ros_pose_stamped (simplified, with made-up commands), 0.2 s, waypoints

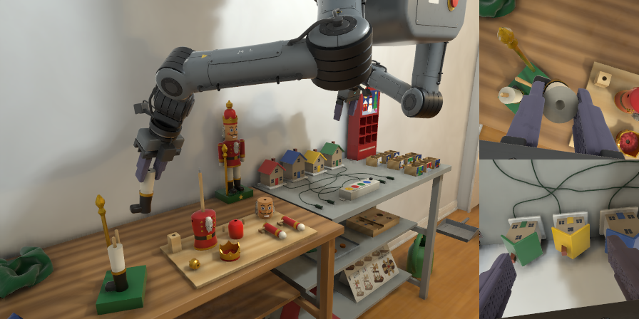R 398 -299 308, 27 -8 -96, -4 99 -9, 94. L 239 660 289, 50 19 -85, 14 -98 -13, 32. Base. Camera -495 908 520, 79 -56 -27, -59 -81 -5
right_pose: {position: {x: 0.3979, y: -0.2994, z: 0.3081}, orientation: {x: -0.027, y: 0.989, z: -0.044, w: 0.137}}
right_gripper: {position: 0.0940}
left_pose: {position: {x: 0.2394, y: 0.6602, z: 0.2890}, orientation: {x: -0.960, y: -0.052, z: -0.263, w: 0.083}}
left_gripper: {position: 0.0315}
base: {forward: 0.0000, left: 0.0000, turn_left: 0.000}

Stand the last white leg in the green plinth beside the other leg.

right_pose: {position: {x: 0.3977, y: -0.2990, z: 0.3079}, orientation: {x: -0.027, y: 0.989, z: -0.043, w: 0.136}}
left_pose: {position: {x: 0.2469, y: 0.6969, z: 0.2955}, orientation: {x: -0.972, y: 0.014, z: -0.228, w: 0.050}}
left_gripper: {position: 0.0007}
